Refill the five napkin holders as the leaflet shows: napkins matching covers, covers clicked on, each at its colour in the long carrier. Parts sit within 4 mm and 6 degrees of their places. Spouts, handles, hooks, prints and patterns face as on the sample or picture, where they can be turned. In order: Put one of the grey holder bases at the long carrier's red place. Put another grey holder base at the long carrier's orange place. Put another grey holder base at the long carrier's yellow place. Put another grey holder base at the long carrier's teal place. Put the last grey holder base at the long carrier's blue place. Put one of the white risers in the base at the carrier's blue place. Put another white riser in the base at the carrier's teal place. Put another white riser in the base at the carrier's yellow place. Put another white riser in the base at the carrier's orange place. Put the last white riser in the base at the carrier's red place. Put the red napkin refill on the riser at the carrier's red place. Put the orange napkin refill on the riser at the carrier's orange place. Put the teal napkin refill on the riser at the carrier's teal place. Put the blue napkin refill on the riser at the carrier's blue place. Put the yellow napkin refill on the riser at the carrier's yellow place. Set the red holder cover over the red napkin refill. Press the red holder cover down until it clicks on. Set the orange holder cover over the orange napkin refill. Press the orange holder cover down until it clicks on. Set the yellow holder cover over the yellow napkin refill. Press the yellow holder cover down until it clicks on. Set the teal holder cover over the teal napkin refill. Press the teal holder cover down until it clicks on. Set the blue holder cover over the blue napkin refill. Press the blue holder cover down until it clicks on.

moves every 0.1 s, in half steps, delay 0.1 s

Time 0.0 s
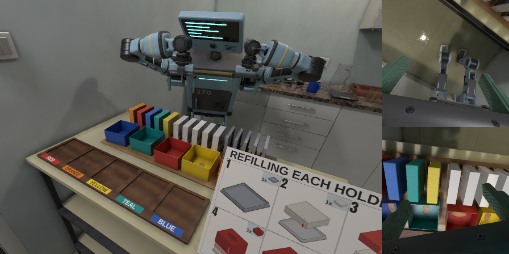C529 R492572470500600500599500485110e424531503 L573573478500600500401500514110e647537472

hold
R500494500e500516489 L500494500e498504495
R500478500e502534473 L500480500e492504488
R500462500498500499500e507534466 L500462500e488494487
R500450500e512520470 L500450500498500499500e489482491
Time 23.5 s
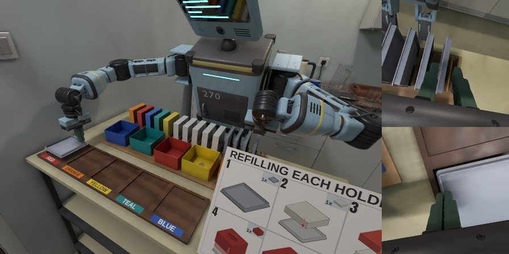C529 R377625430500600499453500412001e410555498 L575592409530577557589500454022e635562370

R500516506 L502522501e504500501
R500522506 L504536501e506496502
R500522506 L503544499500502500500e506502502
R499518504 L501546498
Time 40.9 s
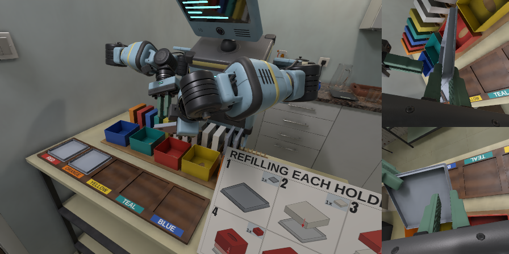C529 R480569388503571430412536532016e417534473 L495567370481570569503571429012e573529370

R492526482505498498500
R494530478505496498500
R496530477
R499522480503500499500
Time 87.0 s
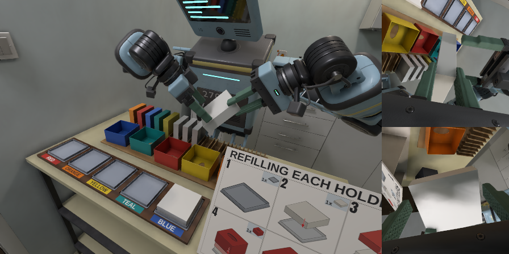C529 R513553372570571508493496600110e447532437 L530548362433565535430429498028e630548367

R511512500
R512512503
R507506505
R502504505498502499500
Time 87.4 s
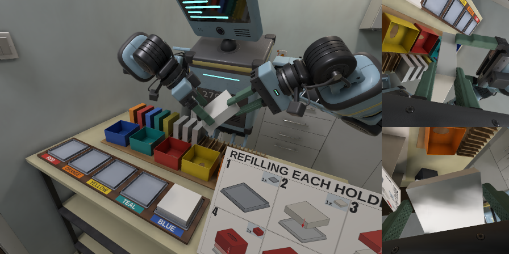C529 R515556372570571508493496600110e447533437 L530548362433565535430429498028e630548367

R503504503492508499500
R506506500491510501500
R507508499
R509506499498500499500
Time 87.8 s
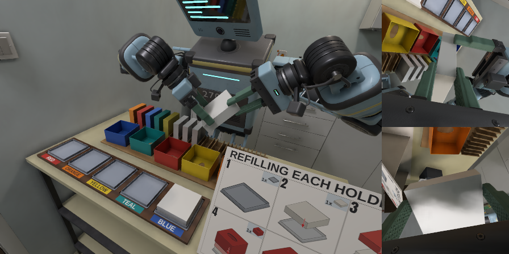C529 R516557373570572502497500600110e444534439 L530548362433565535430429498028e630548367

hold
R500500500
R498500499500500500495
hold
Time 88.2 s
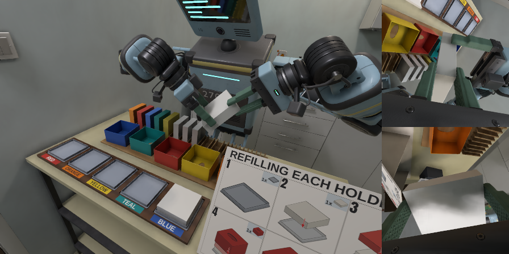C529 R517557373570571502497501600109e444534439 L530548362433565535430429498028e630548367

R500500500500500500496
hold
R500500500
hold
hold
L500500500500500500510
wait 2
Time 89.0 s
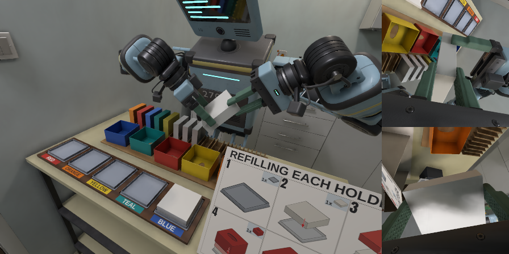C529 R517557373570571502497501600107e444534439 L530548362433565535430429498031e630548367

hold
L505496498
L513488494
L524476488
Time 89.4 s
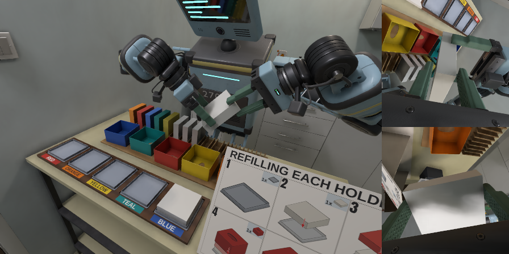C529 R517557373570571502497501600107e444534439 L531547362433565535430429498038e630548367

L536464480
L538462481
L529470486
R494504500501502503500 L516484491
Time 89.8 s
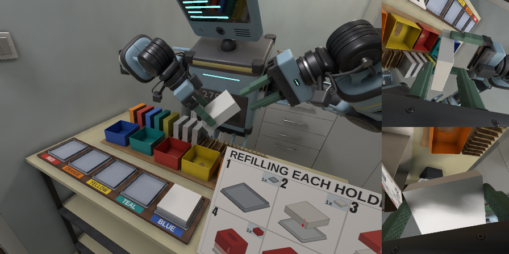C529 R517557373570571502497501600107e444534439 L538540358433565535430429498038e633546368

R481514499501504507500 L506494496
R458528496503510514500 L498502506501502498500
R433542495506516524500 L493510519500504496500
R418554495508518529500 L485524542497506490500
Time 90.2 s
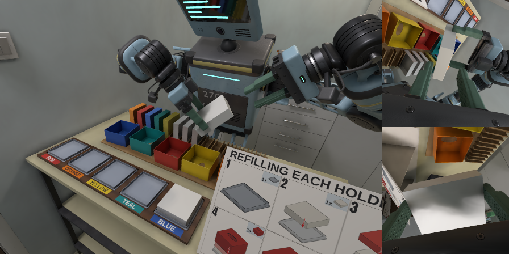C529 R511562372565576499503499600107e442534440 L539539358434566536429430498038e633545368

R409560496509520532500 L476538566496510483500
R407564495508520533500 L468548584496514479500e473490491
R407566495506520533500 L467552592494514476500e468490489
R412574495507520531500 L467554597494514476500
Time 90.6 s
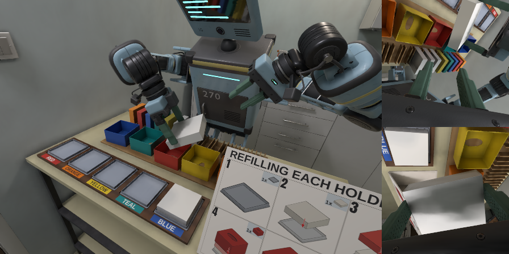C529 R491575371545589496518495598107e438532444 L534547373446575539421439506038e630544366

R413582495507520531500 L467556597495516474500
R413582495507520531500e497502501 L467554592494516476500
R413586497507518531500 L468558591494514476500
R422584496506518528500 L469562589494514476500
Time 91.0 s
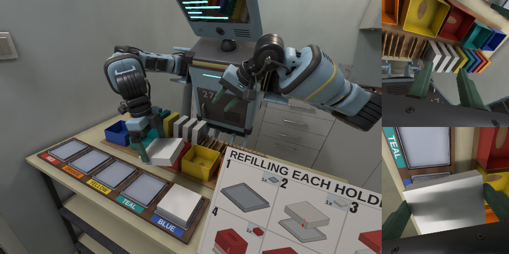C529 R472592370523597496533496594107e436533445 L527559393465584540413455518038e618543364

R436588498507516526500 L470570585496514479500
R455582499504512521500 L471570583496514479500
R477582499504510517500 L472572581496514479500
R489570500502508512500 L471570583496514479500
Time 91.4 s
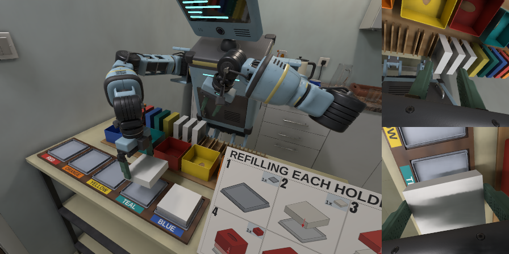C529 R460610370505600499544498590107e437538444 L520574412484590540409471529038e601544362

R498554499501506509500 L471570583496512479500
R498532499 L472570579495512481500
R500516500 L475568572495512481500
R500504500500500500500 L482560555495512481500
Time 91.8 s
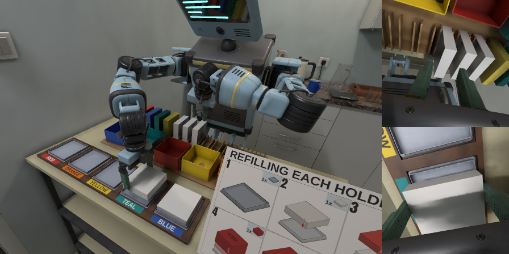C529 R459620370500600500547500588107e439543441 L514589429502593537409486539038e579548366

L490550535497512481500e439510527
L496536516498510484500
L499520504
L500508500499502497500
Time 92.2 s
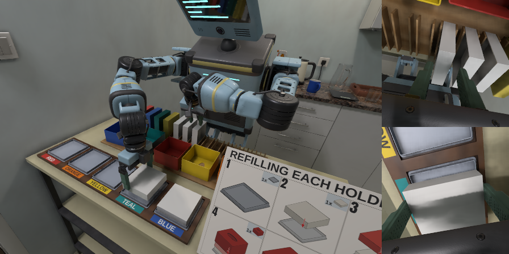C529 R459620370500600500547500588107e439544441 L512599436517593534411499546038e566550372

hold
hold
R497506503 L503514499502500505500
R494516504501500503500 L503530499505500509500
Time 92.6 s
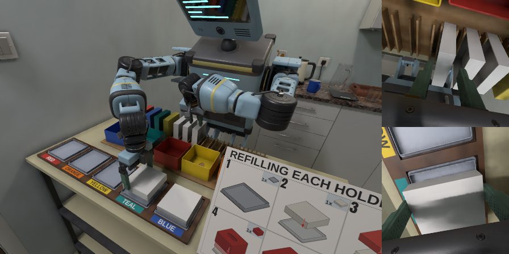C529 R459620370500600500547500588107e439544441 L512600436517593533411499546038e565551372

R495522507 L503540499504500506500
R496524505 L500540500
R497522503 L497532501
R498518499 L497520501
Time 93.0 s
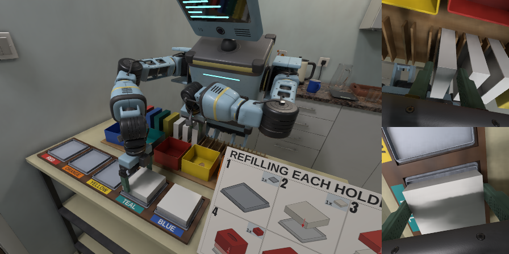C529 R458625371499600501547500588107e439546441 L513608436514593535412495547038e567556371

R501512498 L499510502
hold
L500500500
R499502502
L500500500499500502486
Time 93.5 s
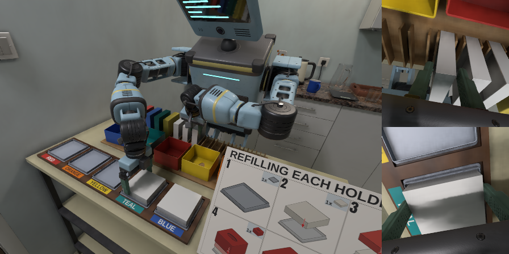C529 R458627371499600500547500588107e439547441 L512610436514593535412495547038e567558372

hold
hold
hold
R500502500502500501510 L500500500501500498494
hold
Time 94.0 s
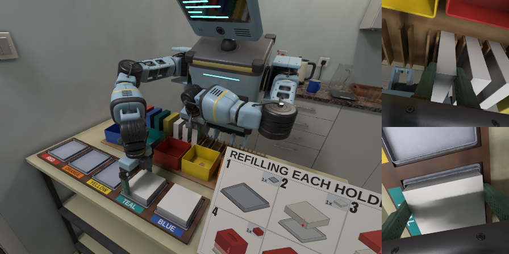C529 R458627371499600500547500588107e439547441 L512610436513593535412495547029e567558371

hold
hold
L500492500
L500478500
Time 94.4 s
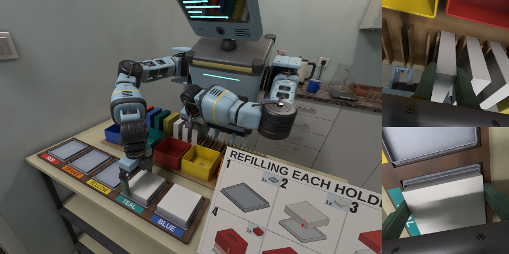C529 R458628371499600501547500588110e440547441 L512610436514593535412495547028e567558372

R500492500 L500454500
R500482500 L500430500
R500464500 L500408500500502500500
R500444500 L500394500e496436499
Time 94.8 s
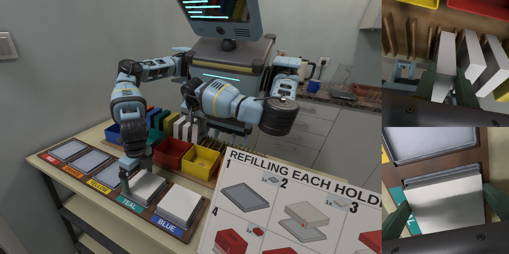C529 R458626371499600501547500588110e439546441 L512601436513593535412495546028e567553371

R500426500 L498396488501500503500
R499416502 L495410470503500508500
R503410503497500497500 L488432444509500515500
R511412509494500489500 L480454416513500520500
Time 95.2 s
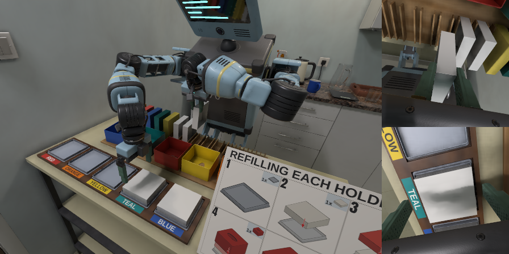C529 R458611371499600501547500588110e438539443 L512579433511593536412492547028e568541370

R521414517491500479500e469460539 L476466400514500525500
R531416525486500471500 L474472394513500527500
R537418532483500467500 L474478394513500527500
R538422535482500465500 L472486392515500528500
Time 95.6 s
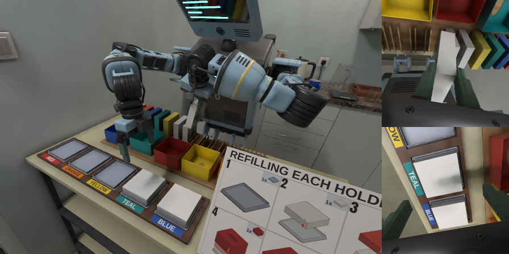C529 R462592375513599493547500588110e431530451 L507571413495589545415473545028e579544366

R539426533482500465500 L473494390516500530500e533526492
R539432533483500463500 L475502391515500532500
R539438533483500463500 L476502393515500532500
R539444533482500465500 L476502398514498529500
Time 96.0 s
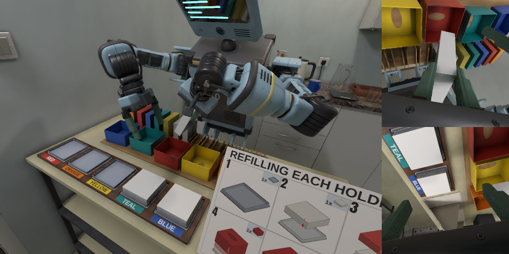C529 R471576382537591480547500588110e422529464 L501569390477580555424450541028e586550364

R538460524483500467500 L478500409513498527500
R539482509487500473500 L482498426511500522500
R538504498491500479500 L489498448507500516500
R532516491493500484500 L492496473503500508500
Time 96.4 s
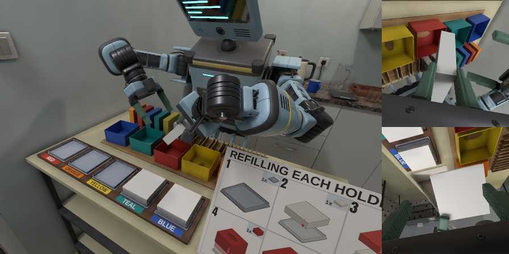C529 R479568387557576469548500588110e417534473 L497569370462568563435432534028e585555365

R518516492495500491500 L497498490501500503500
L498498499
L500500500
hold
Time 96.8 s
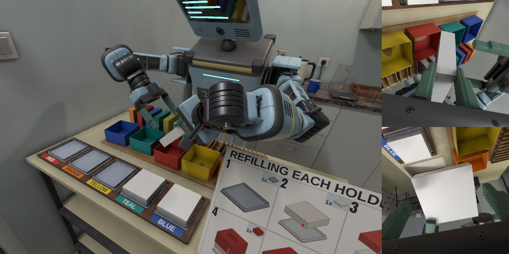C529 R484570385562571466547500588110e416537473 L496569366460566564438429533028e583555365

hold
R504508495501498498500
R507516492501494496500
R511524489504492495500
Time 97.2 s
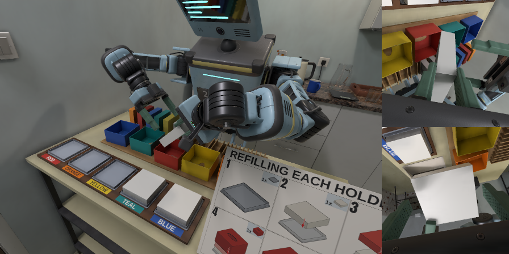C529 R484572385563570467546499589110e416538472 L496569366460566564437430534028e583555365

R512524487505492493500
R510516491
hold
R505506498
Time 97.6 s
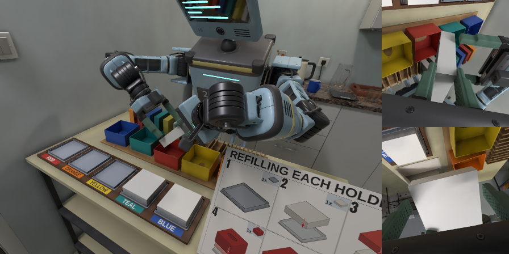C529 R486576383567569472542496591110e418542468 L496569366460566564437430533028e583555365

R510512496
R510510497
R506504500
R506504502495506502500
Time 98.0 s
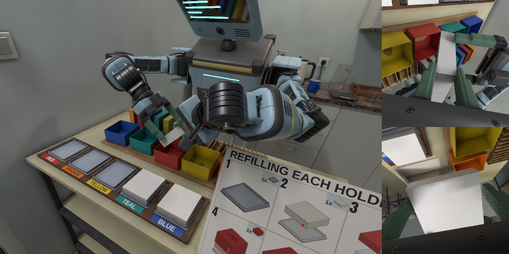C529 R488577382567569472542496590110e418542467 L496569366460566564437430533028e583555365

R507506499491510505500
R508508497494508504500
R507508494
hold
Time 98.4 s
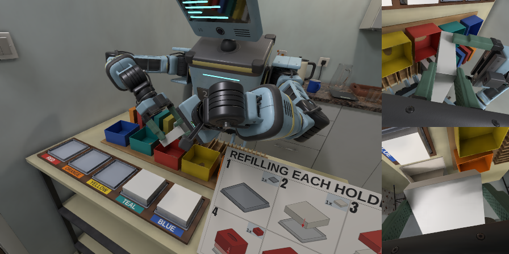C529 R489579382563569466547501588110e418541469 L496569366460566564437430534028e583555365

hold
R500500500500500500494
hold
R500500500
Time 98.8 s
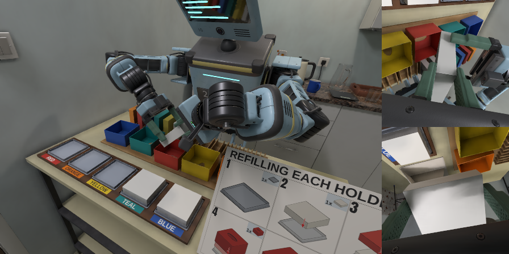C529 R490579382563569466547500588107e418542468 L496569366460566564437430534028e583555365

hold
hold
R500500500500500500496
hold
hold
L500500500500500500510
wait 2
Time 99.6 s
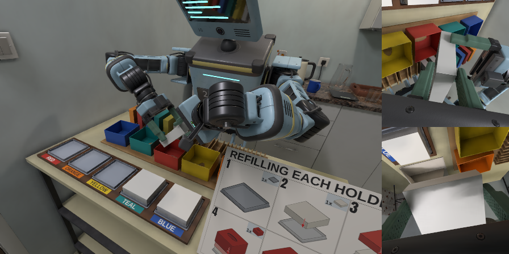C529 R490579382563569466547500588107e418542468 L496569366460566564437430534038e583555365

hold
L501496496
L506488490
L515476478
L523464464
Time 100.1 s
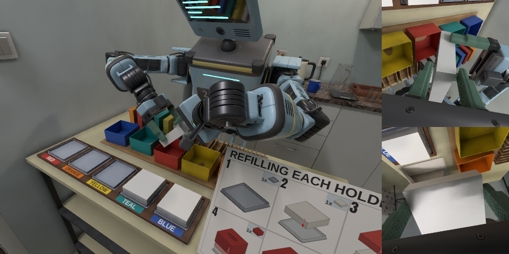C529 R490579381563569466547500588107e418542468 L497568365460566564437430534038e583554365

L524462462
L518472473e500472500
R491502501501500503500 L510484485
R475506503504500506500
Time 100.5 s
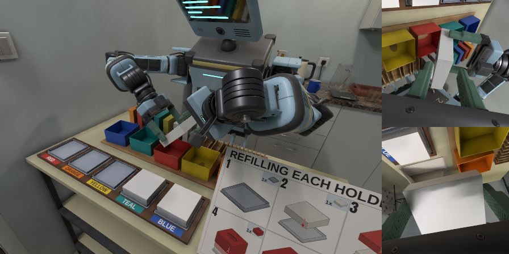C529 R490579382563569466547500588107e418541468 L501561358460566564437430533038e583549365

R447514504507500514500 L500502506
R416522505512500524500 L498508521497500497500
R396530508517500533500e500474506 L499514545496500490500
R388532511518500535500e502474501 L498520575491500484500
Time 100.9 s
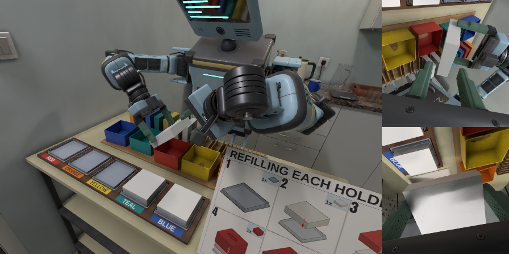C529 R479582382556577470547500588107e417540470 L502560359461567563437430534038e584548365

R386536510518500535500e503482499 L498526596489500478500
R386544510519500533500e505488493 L498530607489500478500
R389550509517500533500 L499530610487500478500
R393560509517500533500 L500532608488500476500
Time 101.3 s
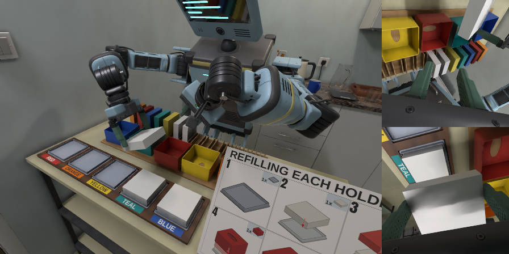C529 R454590385535592482547500588107e418536470 L501565378470576558428442539038e587551364

R397562508517502533500 L498534607490500477500e474490505
R406564508516502530500 L497540604490500477500
R429568506514500525500 L498544602489500478500
R457574504510500519500 L498550601489500478500
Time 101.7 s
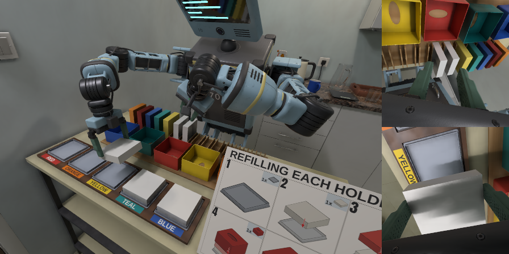C529 R432603387513599494547499588107e419537466 L501573401484585551419459543038e582549365

R481574503505500515500 L499554599489500478500
R493564501504500510500 L499554599489500478500
R500546500504500506500 L500554597489500478500
R500524500501500503500 L499554594489500478500
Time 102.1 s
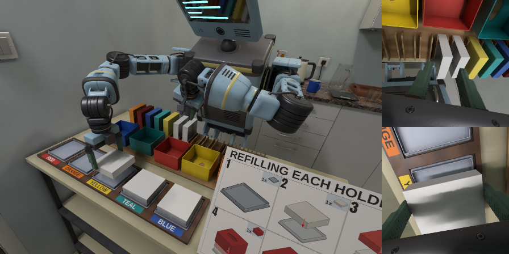C529 R426617388502600500547500588107e421543462 L500584423498590543414476545038e571550369

R500508500 L500552580489500480500e436500537
L502548559490500481500e445500534
L502540533491500484500
L501528513494500489500
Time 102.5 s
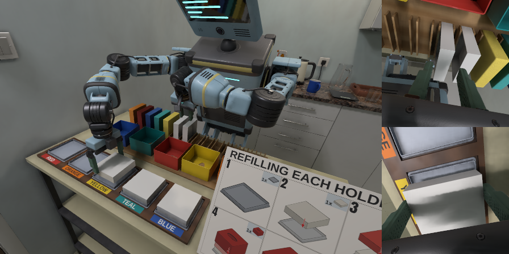C529 R426621388500600500547500588107e422544461 L501595440512593536412494547038e557550377

L501514503498500495500
hold
hold
hold
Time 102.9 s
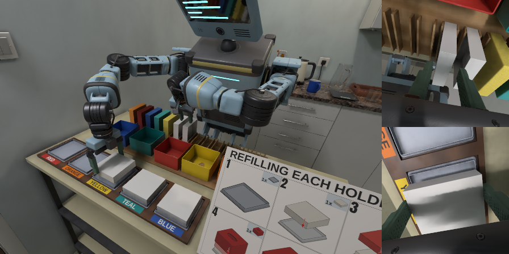C529 R426621388500600500547500588107e422544461 L501599442517593533411500546038e554551379

R497508503501500503500 L498516499498500499500
R493516506 L498532499499500497500
R495522507501500503500 L498540499
R496524505501500503500 L500540500
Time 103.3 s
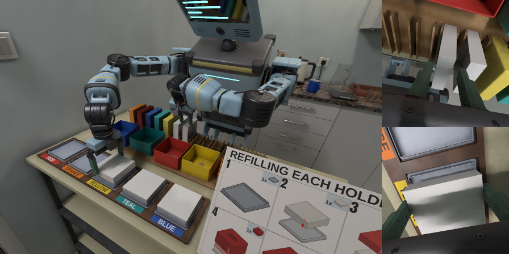C529 R426622388499600501547500588107e422545461 L501603442518593533411501546038e553553379

R499522504 L500530500
R499518502 L500520500
R500510500
R501506498
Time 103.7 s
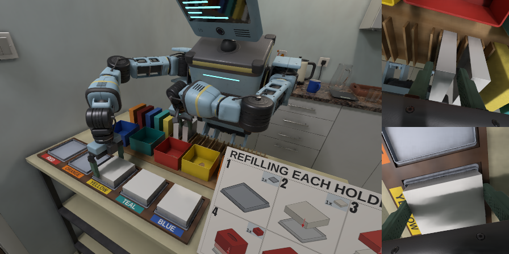C529 R425627389498600501547500588107e422547461 L501609442518593533412501547038e554557380

hold
hold
hold
L500500500500500500486
hold
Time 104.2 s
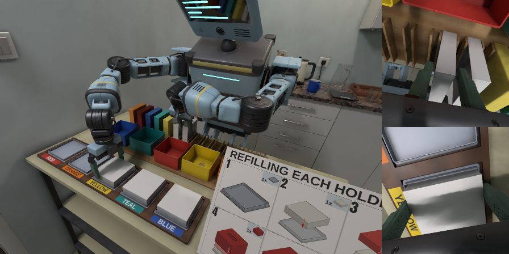C529 R425627389499600501547500588107e422547461 L501610442518593533412501547038e554557380

hold
hold
R500502500500500500510
L500500500500500500495
